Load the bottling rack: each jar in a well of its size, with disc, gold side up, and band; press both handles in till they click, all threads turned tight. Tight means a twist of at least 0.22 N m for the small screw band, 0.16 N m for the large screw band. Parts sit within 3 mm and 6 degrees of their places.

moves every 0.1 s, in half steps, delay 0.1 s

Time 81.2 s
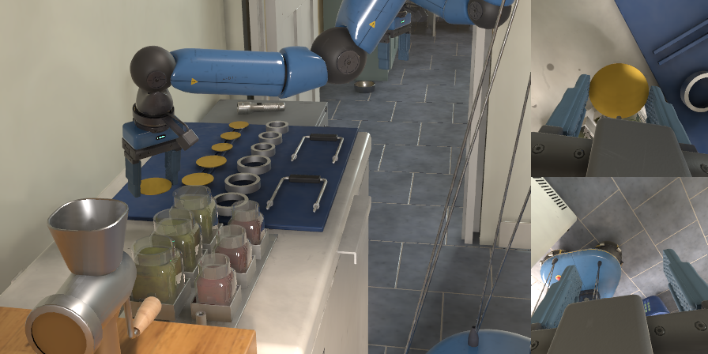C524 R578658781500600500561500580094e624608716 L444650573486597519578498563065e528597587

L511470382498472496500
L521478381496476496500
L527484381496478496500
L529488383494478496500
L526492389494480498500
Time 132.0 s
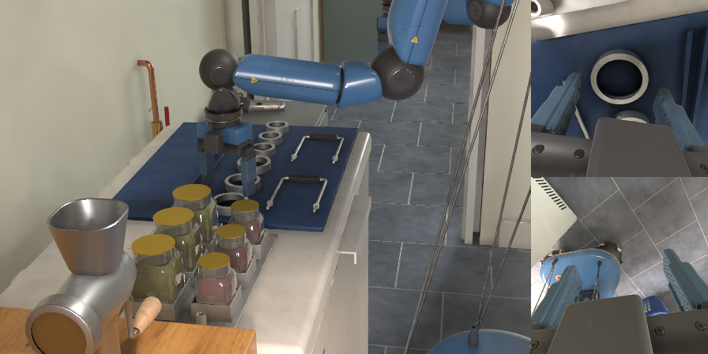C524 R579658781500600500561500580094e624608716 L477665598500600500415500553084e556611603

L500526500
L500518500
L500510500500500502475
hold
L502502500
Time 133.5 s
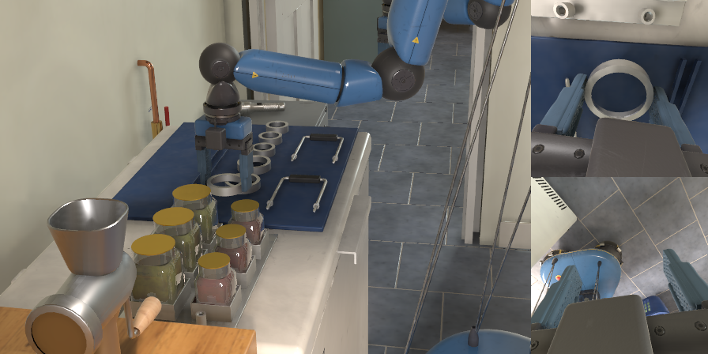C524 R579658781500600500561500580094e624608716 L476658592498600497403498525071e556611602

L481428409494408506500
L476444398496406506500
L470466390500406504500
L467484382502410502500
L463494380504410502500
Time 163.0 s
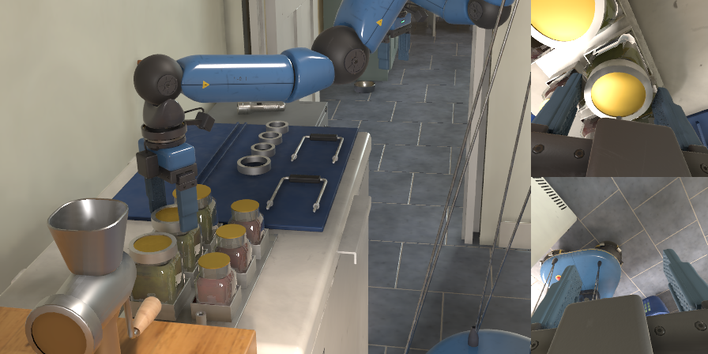C524 R579658781500600500561500580094e624608716 L459650540500600500429500571081e529595578

L500500500502452500478
L500498500500480500500
L500500500500496500500
hold
L500500500
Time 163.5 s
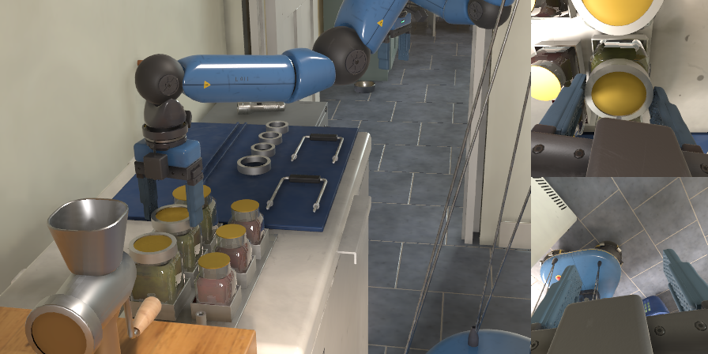C524 R579658781500600500561500580094e624608716 L459650540500600500408500539072e529595578

hold
L500500500500514500500
L500500500500540500500
L500500500500568500500
L500500500500590500500
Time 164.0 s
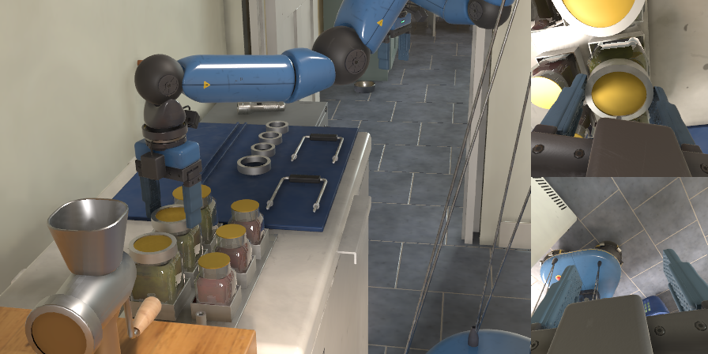C524 R579658781500600500561500580094e624608716 L459650540500600500419500558071e529595578

L500500500500600500500
L500500500500604500500
L500500500500604500500
L500500500500604500500
L500500500500606500500
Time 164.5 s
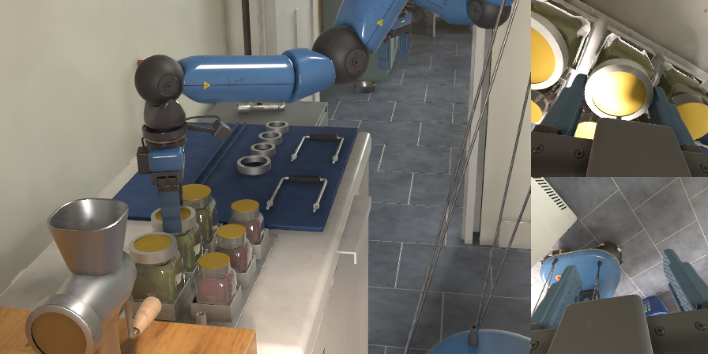C524 R579658781500600500561500580094e624608716 L459650540500600500502500600071e529595578

L500500500500606500500
L500500500500598500500
L500500500500586500500
L502500502500574500500
L502500502500562500500
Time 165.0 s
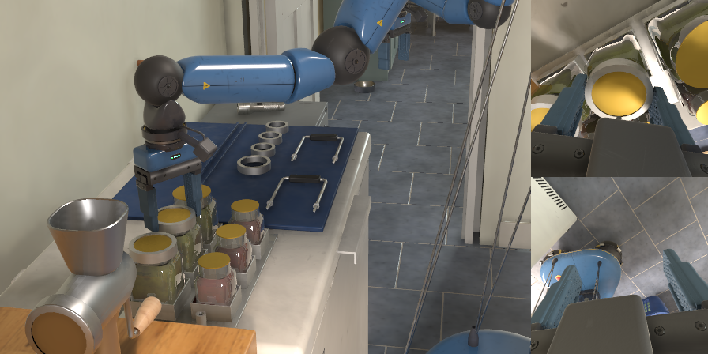C524 R578658781500600500561500580094e624608716 L459651540500600500581500559071e529595578

L502500502500556500500
L502500502500554500500
L502500502500556500500
L502500502500556498500
L502500502500554498500
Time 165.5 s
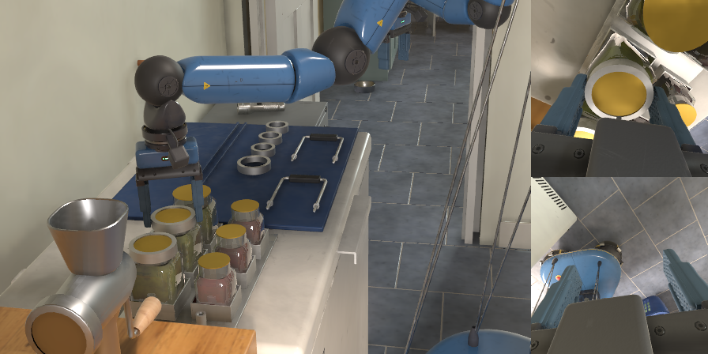C524 R578658781500600500561500580094e624608716 L459651540500600500599500512072e529595578

L502500500500550500500
L502500500500538500500
L502500500502522500500
L502500500500512500500
L500500498500512500500
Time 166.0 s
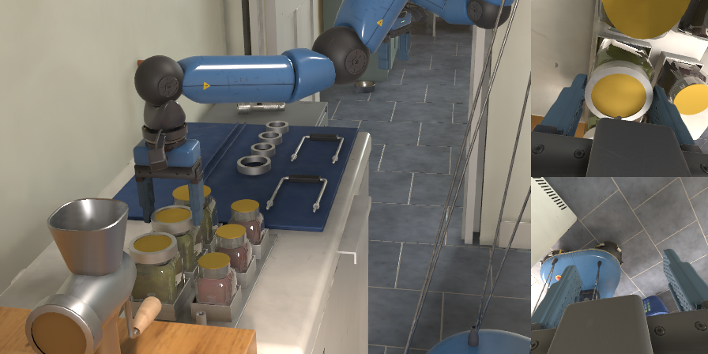C524 R578658781500600500561500580094e624608716 L459651540500600500598500481071e529595578

hold
L500500500500508500500
hold
hold
L502500500500504500517
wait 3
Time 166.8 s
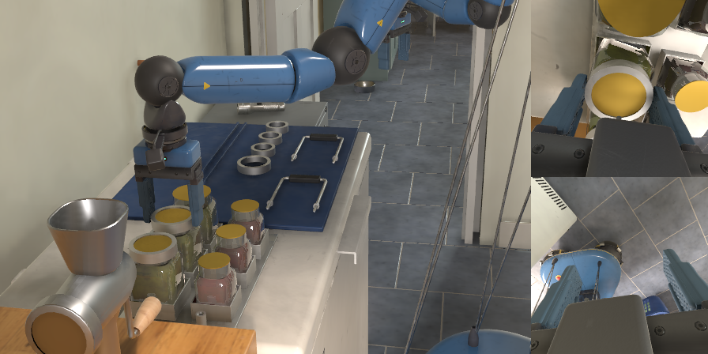C524 R578658781500600500561500580094e624608716 L459651540500600500597500477071e529595578

hold
L500498500
L500504500
L500514500
L500520500
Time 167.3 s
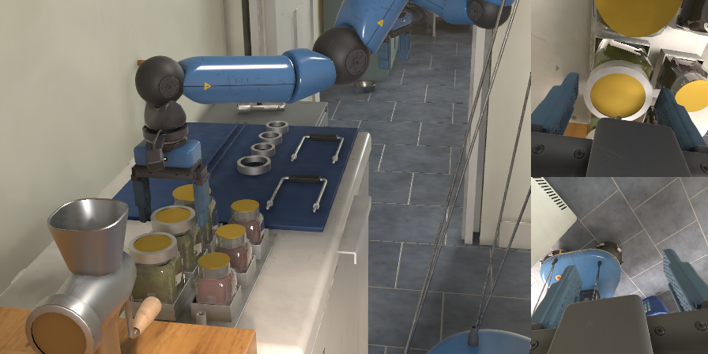C524 R579658781500600500561500580094e624608716 L459651540500600500597500476088e529595578

L500520500
L500518500
L500512500
hold
L500500500
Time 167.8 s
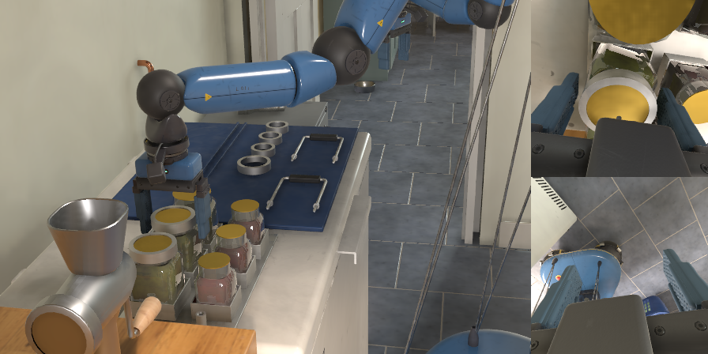C524 R578658781500600500561500580094e624608716 L459656540500600500597500476088e529595578

L500500500500500500475
hold
hold
hold
hold
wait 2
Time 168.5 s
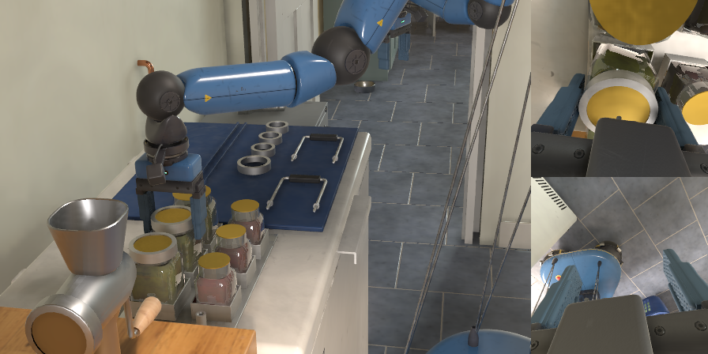C524 R578658781500600500561500580094e624608716 L459657540500600500597500476076e529595578

L500498500500492500500
L500498500500484500500
L500498500500478500500
L502498498500482500500
L500498500500488500500
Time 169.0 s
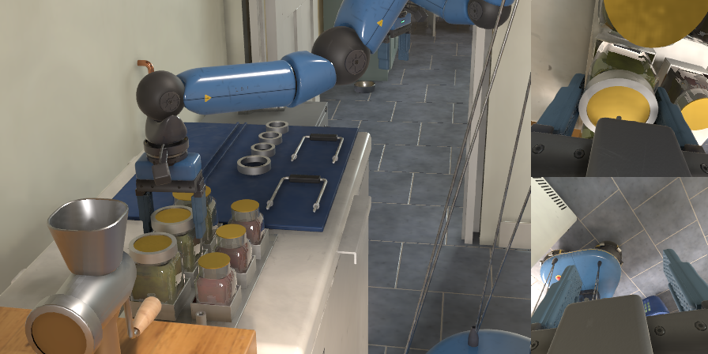C524 R578658781500600500561500580094e624608716 L459657540500600500599500487076e529595578

L500498500
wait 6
L500496500500500500513
hold
hold
hold
hold
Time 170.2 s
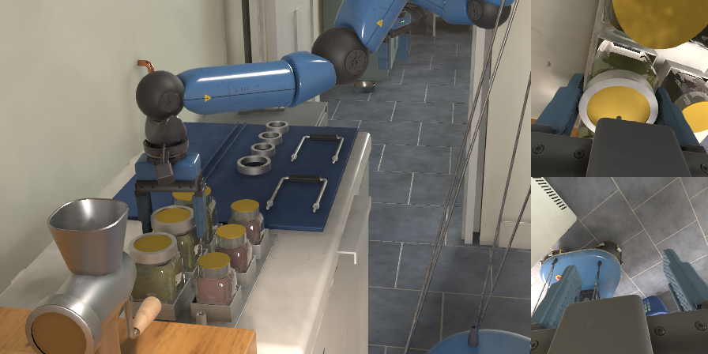C524 R578658781500600500561500580094e624608716 L459656540500600500600500491085e529595578

L502500500
hold
hold
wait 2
L502502500
hold
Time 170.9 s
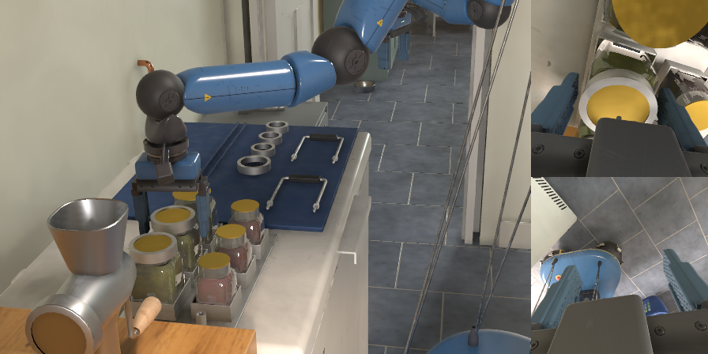C524 R578658781500600500561500580094e624608716 L459656540500600500600500491089e529595578

L500500500
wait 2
L500484500
L500466502500500500496
L502450508500498500500
L505446522500492502500
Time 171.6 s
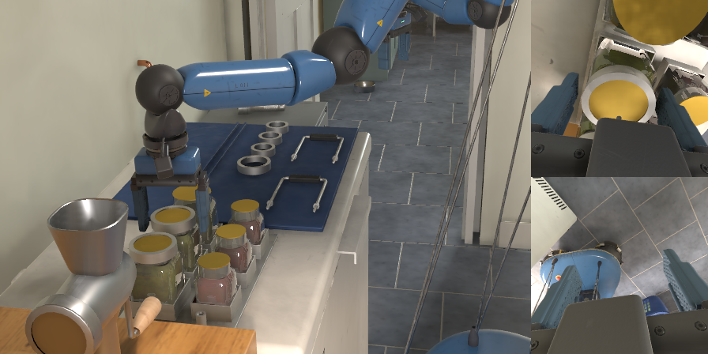C524 R578658781500600500561500580094e624608716 L459653540500600500600500491089e529595578

L513460557500476504500
L521478593500464504500
L524492613498458506500
L526502618498458506500
L528510618500458504500
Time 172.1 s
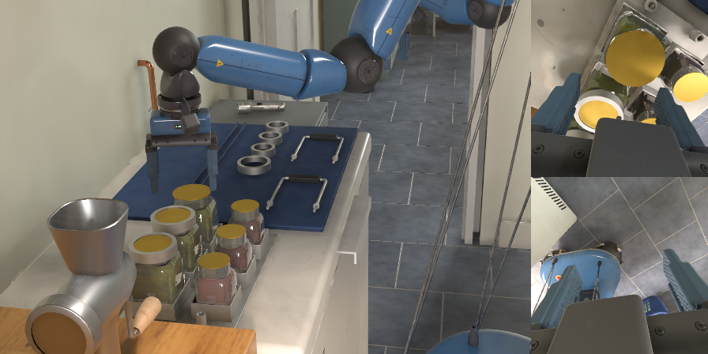C524 R579658781500600500561500580094e624608716 L462644558496600498599505515085e538603588

L530514618502456502500
L532518616504456500500
L532520616504454498500
L534522616504454498500
L534524616504454496500
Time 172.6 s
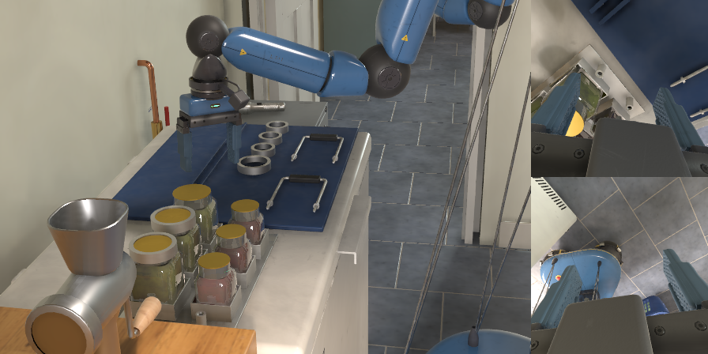C524 R579658781500600500561500580094e624608716 L471647591495600496584506555085e551610601

L534524616506454496500
L533524618506452498500
L534524616504452498500
L536524614504454496500
L534526608504454498500
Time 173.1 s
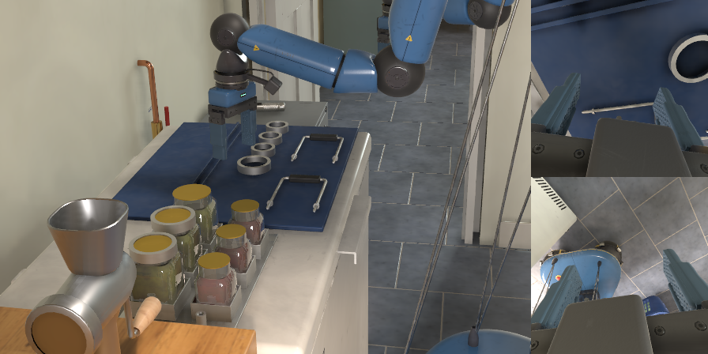C524 R579658781500600500561500580094e624608716 L480654623498600498551503586085e558612608

L529526600504456498500
L520520573504466498500
L512512543504478500500
L507508518502490500500
hold
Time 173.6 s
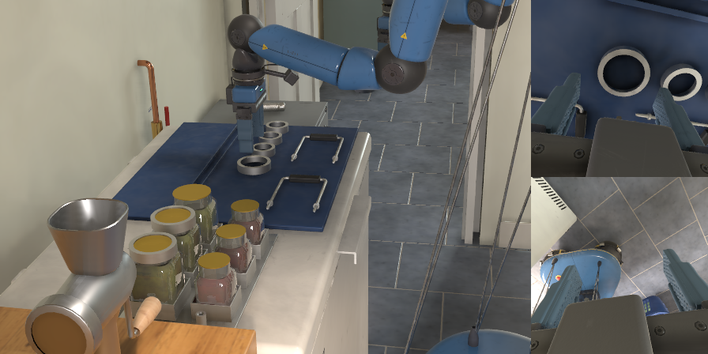C524 R579658781500600500561500580094e624608716 L487659646500600500519500598085e559611612

L500500500
hold
L500502502
L498512502
L498524500
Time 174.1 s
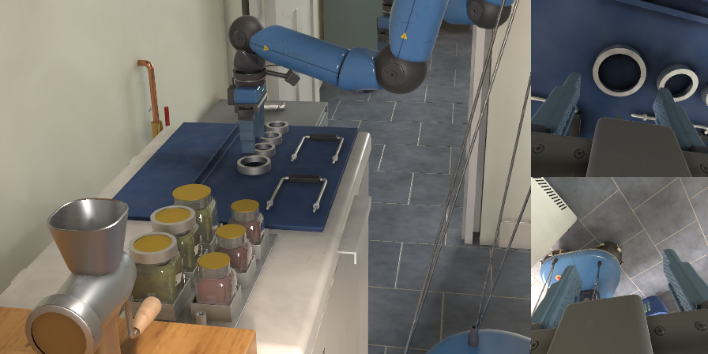C524 R579658781500600500561500580094e624608716 L487660646500600500518500598085e559611613

L500536498
L500542500
L500536500
L500526500
L500518500
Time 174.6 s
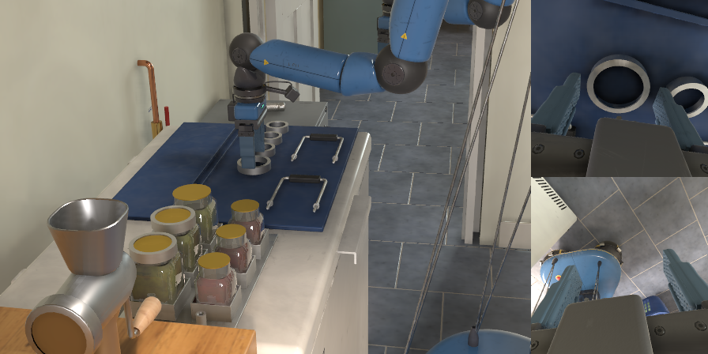C524 R579658781500600500561500580094e624608716 L487669646500600500518500598085e559612612

L500512500500500500475
hold
L500502500
hold
hold
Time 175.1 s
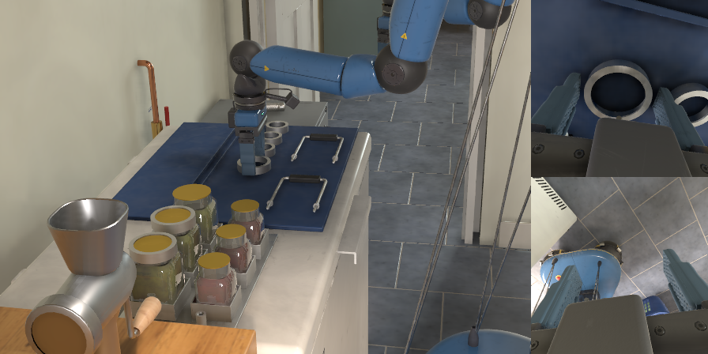C524 R579658781500600500561500580094e624608716 L487672646500600500518500598085e559612612

hold
hold
hold
hold
hold
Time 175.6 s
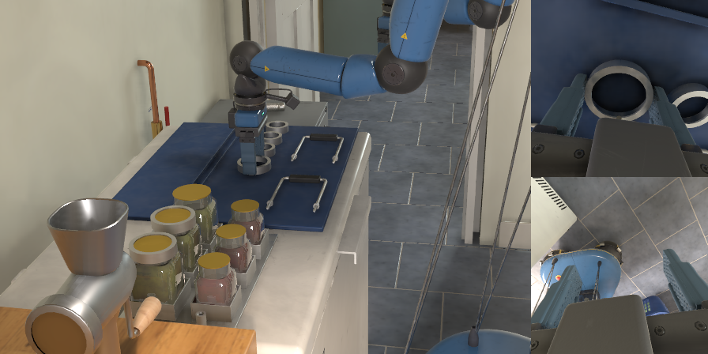C524 R579658781500600500561500580094e624608716 L487672646500600500518500598072e559612612

L500482500500498500490
L498464494500492500500
L493458476500466500500
L487460453500436500500
L482464435500418500500
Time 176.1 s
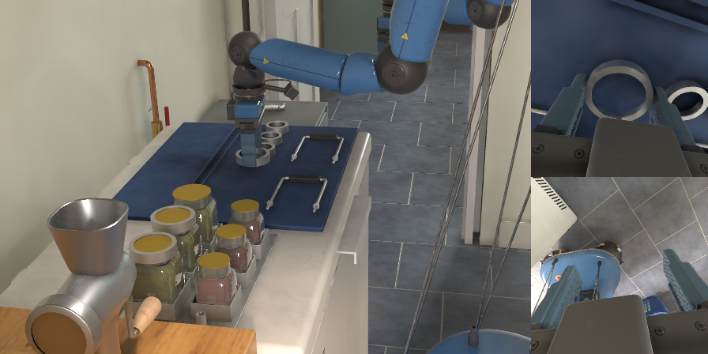C524 R579658781500600500561500580094e624608716 L486666644500600500506500600071e559612612

L478468425498410500500
L478472421498408500500
L478472419498406500500
L477472417498406500500
L477472417498406502500
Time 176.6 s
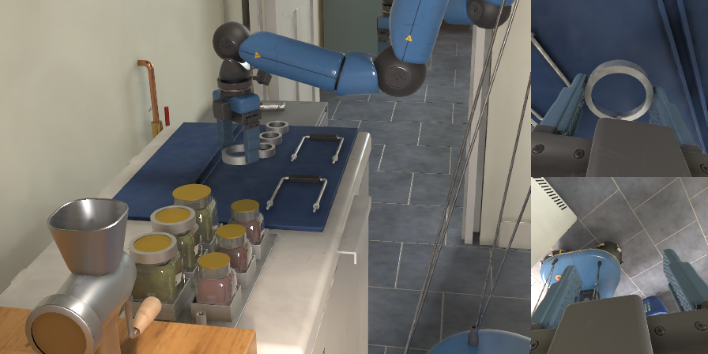C524 R578658781500600500561500580094e624608716 L480657623500600500428500569071e558612608

L479472417498406502500
L477472417498406502500
L477472417498406502500
L477472417498406502500
L477472417498406504500
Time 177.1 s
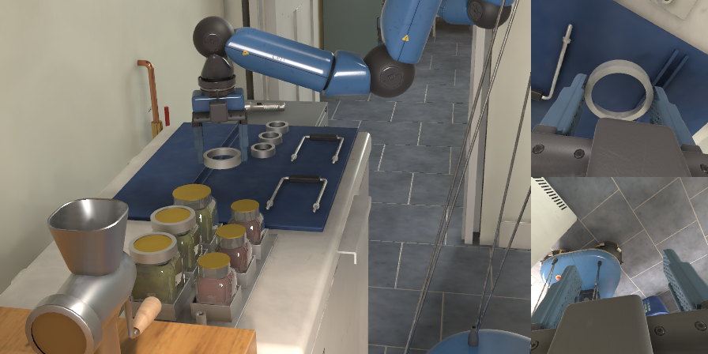C524 R579658781500600500561500580094e624608716 L474650600500600499401500485071e551610603

L479474417498406504500
L479478417500406502500
L479482417500408502500
L478490419502408500500
L480498425502410500500
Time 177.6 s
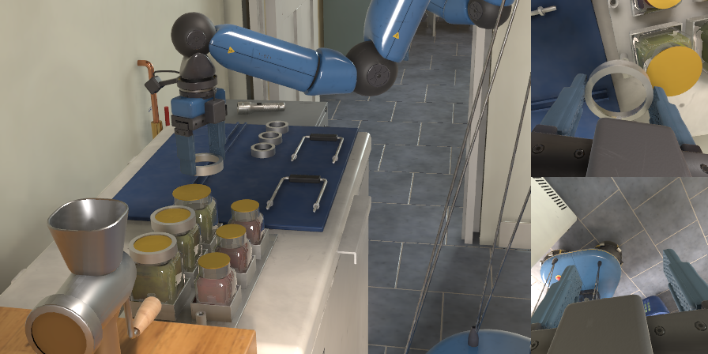C524 R579658781500600500561500580094e624608716 L467643577500600498452498412071e542606596

L485502443502426500500
L490504463502448502500
L497504482500472502500
hold
hold
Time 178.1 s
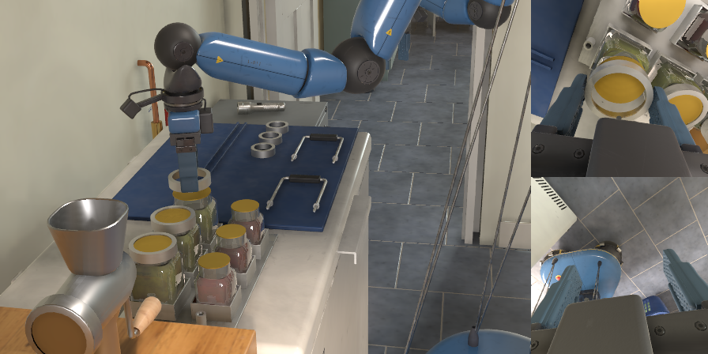C524 R578658781500600500561500580094e624608716 L464644563500600500510500400071e537603589

hold
L500510500
L502520500
L502524500
L500522500500506500500
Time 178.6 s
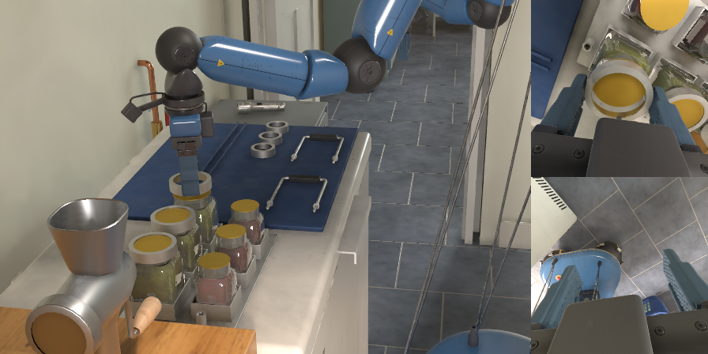C524 R578658781500600500561500580094e624608716 L464646563500600500510500401071e538603590

L500514500500530500500
L500506500500558500500
L502502498500582500500
L502502498498598500500
L500502498498604500500
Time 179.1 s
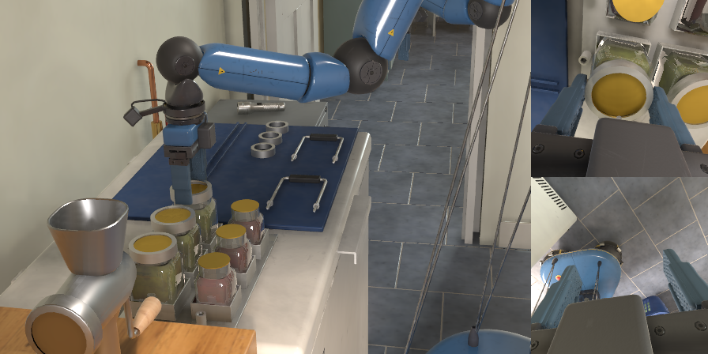C524 R579658781500600500561500580094e624608716 L464649563500600500469500405071e538604590

L500504500500606500500
L500504500500606500500
L500502500498604500500
L500502500500604500500
L500502500500606500500
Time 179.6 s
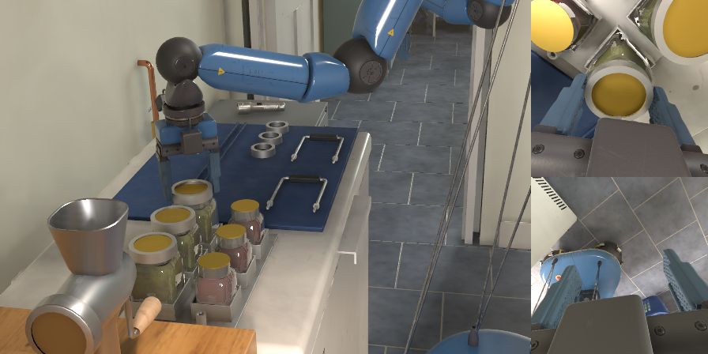C524 R579658781500600500561500580094e624608716 L464650563500600500403500476071e538603590

L500502500500604502500
L500502500500604500500
L500502500500606500500
L500502500500606500500
L500502500500604500500
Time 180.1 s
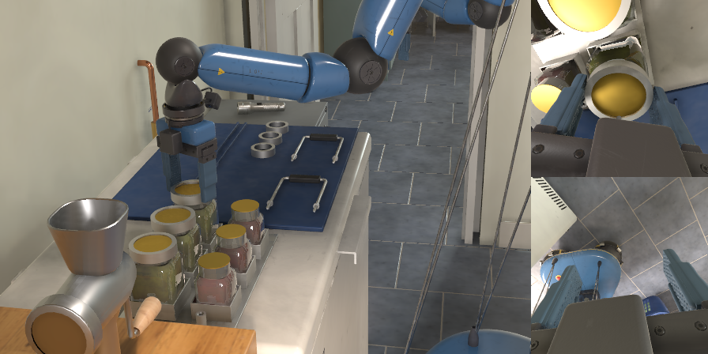C524 R579658781500600500561500580094e624608716 L464650563500600500429500570071e538604590

L500502500500604500500
L502502500500604500500
L502502498500606500500
L502502498500606500500
L502502498500604500500
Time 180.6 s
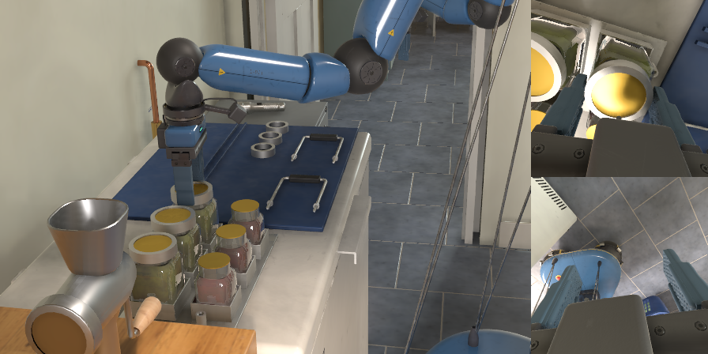C524 R579658781500600500561500580094e624608716 L464650563500600500522500598071e538604590

L502502500500604498500
L502502498500604498500
L502502498500606500500
L502504498500606500500
L502504498500604498500
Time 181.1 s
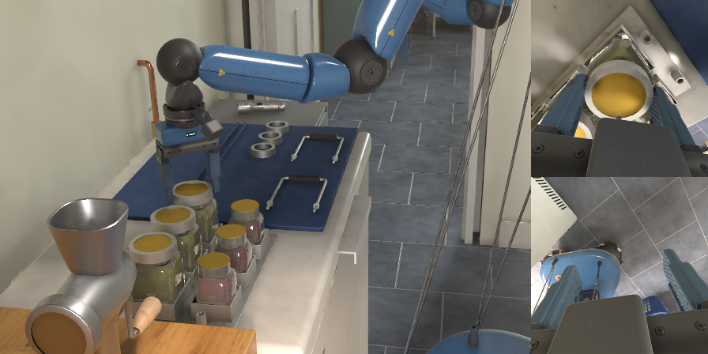C524 R579658781500600500561500580094e624608716 L464650563500600500594500533071e538604590

L502502498500604500500
L502502498500604500500
L500502498500602498500
L500502498498586500500
L500502498498566500500
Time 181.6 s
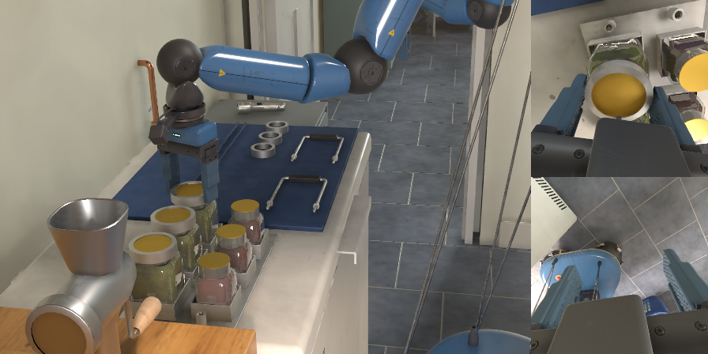C524 R579658781500600500561500580094e624608716 L464650563500600500578500438071e538604590

L500502498500536500500
hold
hold
L500502500500500498510
hold
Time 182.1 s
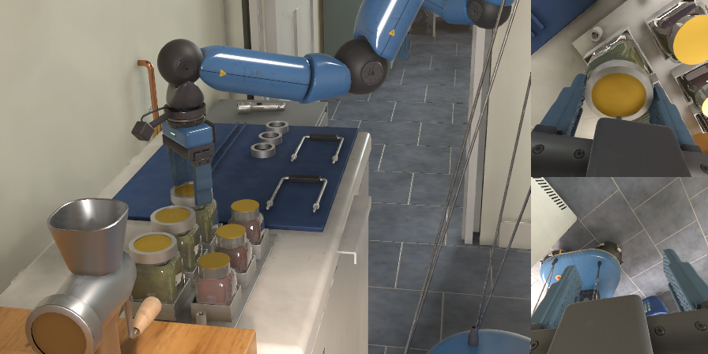C524 R579658781500600500561500580094e624608716 L464650563500600500555500417071e538604590

hold
hold
hold
hold
L500498500500496500500
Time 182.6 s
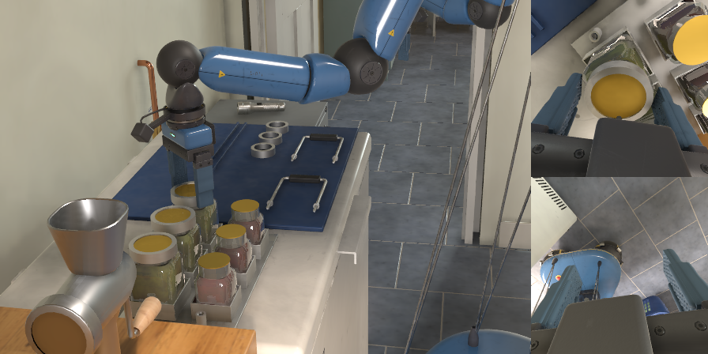C524 R578658781500600500561500580094e624608716 L464651563500600500555500417081e538604590

L500498500500474500500
L500498500500446500500
L500500500500422500500
L500500500500404500500
L500500500500396500500
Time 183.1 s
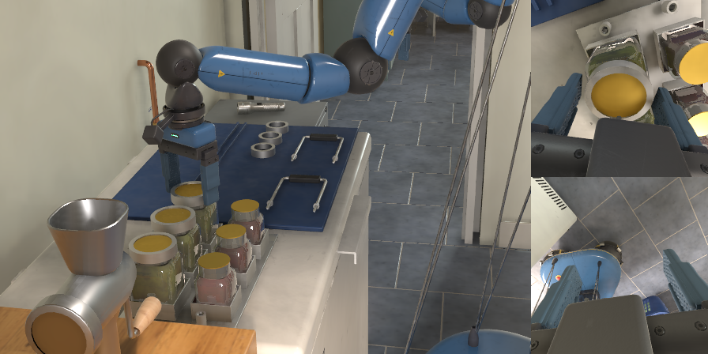C524 R579658781500600500561500580094e624608716 L464651563500600500582500443081e538604590

L500498500498394500500
L500498500500396500500
L500498500500396500500
L500500498500396500500
L500500498500396500500
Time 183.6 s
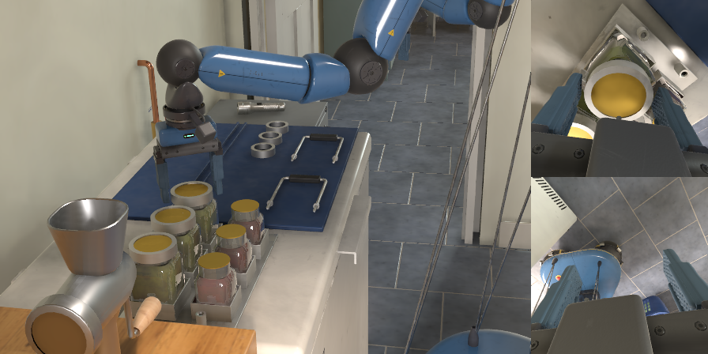C524 R579658781500600500561500580094e624608716 L464650563500600500592500540081e538604590

L500500500500394500500
L500498500500394500500
L500498500500396500500
L500500500500396500500
L500500500500396500500
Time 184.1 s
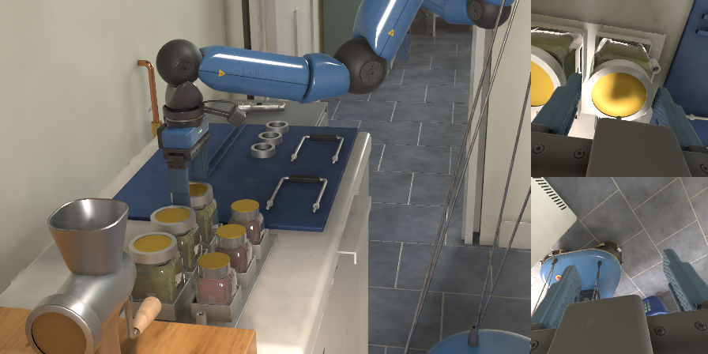C524 R579658781500600500561500580094e624608716 L464650563500600500515500599081e538604590

L500498498500396500500
L502498498500396500500
L502500500500398500500
L502500500500414500500
L500498500500434500478
